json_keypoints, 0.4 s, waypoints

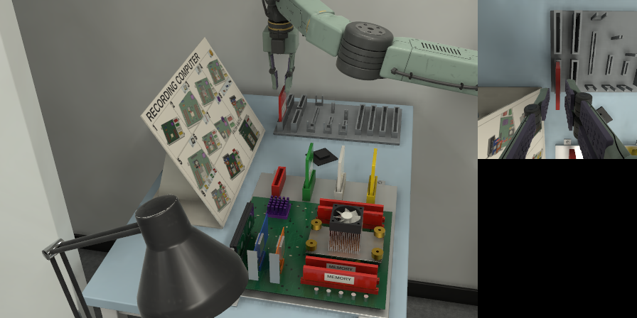R 798 -223 134, 0 0 -100, -100 0 0, 22. Base. Camera 512 1165 809, 24 -81 -54, -97 -25 -5
{"arm": {"points": [797.8, -223.0, 254.5, 818.6, -223.3, 134.4, 776.5, -223.4, 134.5]}, "base": [0.0, 0.0, 0.000]}

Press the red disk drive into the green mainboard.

{"arm": {"points": [796.6, -223.9, 220.6, 817.3, -224.1, 100.5, 775.3, -224.2, 100.6]}}
